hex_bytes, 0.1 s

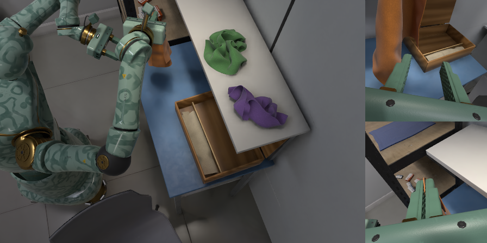R -89 702 649, 17 37 91, 98 1 -18, 2. L -200 875 637, 89 34 -29, -31 0 -95, 45. Base. Camera 1144, 0 92 40, 100 0 0

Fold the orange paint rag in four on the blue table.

800800800800800800FC9800800800800800800985800800800
